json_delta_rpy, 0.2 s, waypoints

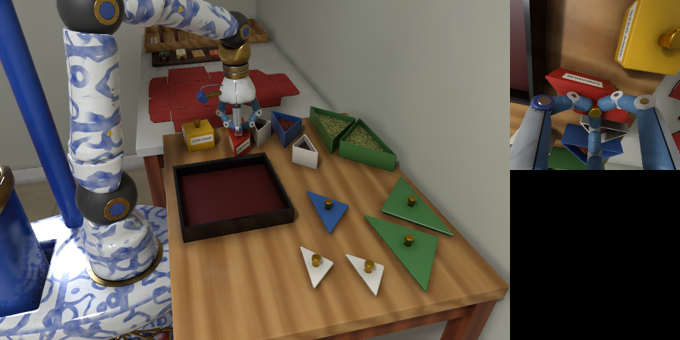R 361 215 907, 1 1 -100, 25 97 1, 8, tips 0 -12 131, 11 6 131, -9 5 131. Base. Camera 208 -649 1384, 18 81 -56, 97 -23 -2

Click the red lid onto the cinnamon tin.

{"arm": {"position": {"x": -0.1, "y": -1.0, "z": -7.2}, "rotation": {"roll": -0.3, "pitch": 0.3, "yaw": 0.0}, "grip": 0.02, "thumb": {"thumb_x": 0.0, "thumb_y": 15.0, "thumb_z": -10.0}, "index": {"index_x": -21.0, "index_y": -12.0, "index_z": -18.0}, "middle": {"middle_x": 20.0, "middle_y": -11.0, "middle_z": -18.0}}, "base": {"forward": -0.1, "left": 0.0, "turn_left": 0.0}}
